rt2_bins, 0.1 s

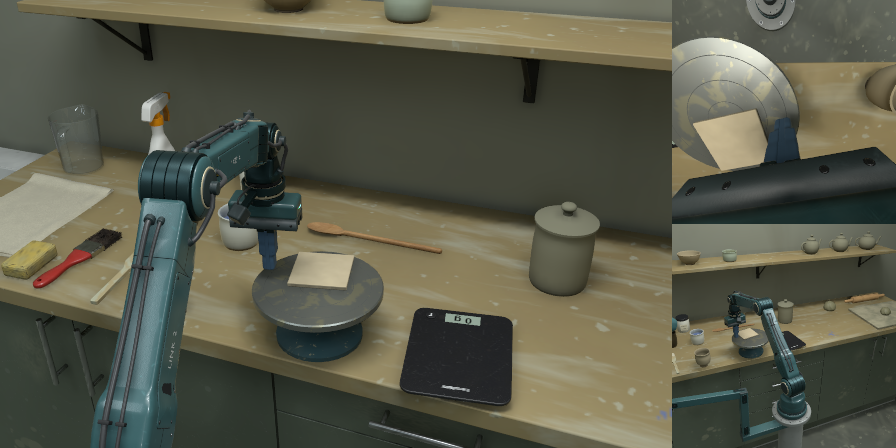R 540 100 134, -1 0 -100, -22 98 0, 0. Camera -363 -394 784, 80 33 -49, 37 -93 -2

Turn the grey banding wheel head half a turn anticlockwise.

0 128 128 126 128 128 128 255
